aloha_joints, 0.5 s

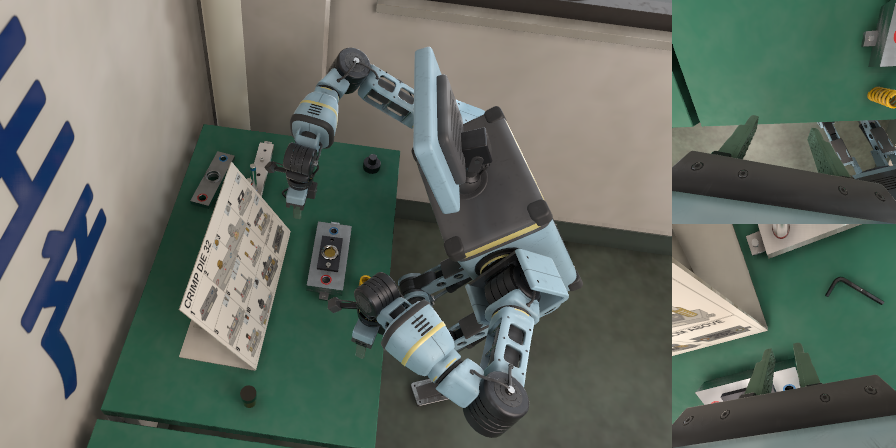R joints 150 32 -113 100 -69 79 83, 517 -149 930, 1 0 -100, -37 -93 0, 27. L joints 154 60 -104 121 -70 94 26, 422 278 976, 0 1 -100, -55 -83 -1, 70. Torso joints 326. Base. Camera 679 842 2260, -16 -57 -81, -98 18 6
[2.692, 1.048, -1.819, 2.112, -1.219, 1.646, 0.457, 0.63, 2.616, 0.553, -1.972, 1.748, -1.196, 1.377, 1.457, 0.25, 0.326, 0.000, 0.000, 0.000]

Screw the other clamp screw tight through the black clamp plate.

[2.692, 1.048, -1.820, 2.112, -1.220, 1.646, 0.457, 0.63, 2.579, 0.765, -1.966, 1.632, -1.265, 1.478, 0.769, 0.25, 0.326, 0.000, 0.000, 0.000]
